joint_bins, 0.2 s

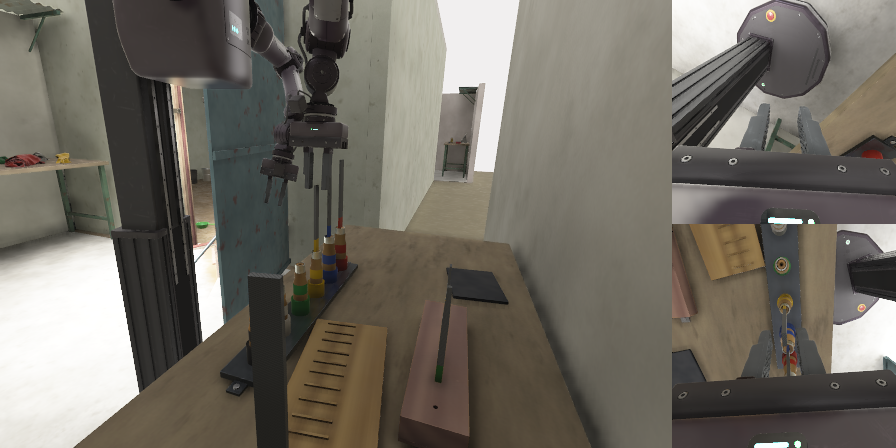R joints 98 23 -119 123 -70 -6 -66, 313 -98 266, -3 -10 -99, -96 29 0, 26. L joints 59 77 -121 130 -40 -23 -137, 143 219 156, -19 -23 -95, 97 10 -21, 30. Torso joints 926. Base. Camera 389 -784 379, -5 96 -28, 100 5 2

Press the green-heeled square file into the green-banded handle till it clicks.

139 137 131 134 125 138 125 60 127 127 128 127 129 128 128 69 130 128 128 128
